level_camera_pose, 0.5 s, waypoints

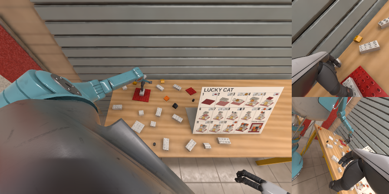R 372 510 -27, -10 98 15, -57 -18 81, 60, tips 15 10 125, 21 84 126, 4 85 125. L -19 620 601, 1 100 -3, -17 -2 -99, 51, tips 14 0 124, 15 -89 126, 6 -44 74. Base. Head 45 52. Camera 661, 0 79 62, 100 0 0
R593628243490598515443482581060t500500500i500500500m500500500 L495655400501600497483498401051t500500500i500500500m500500500 B500500500 E500500

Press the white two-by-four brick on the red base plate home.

R593627244490598514443483581060 L494659399500600500483500401034t502488501
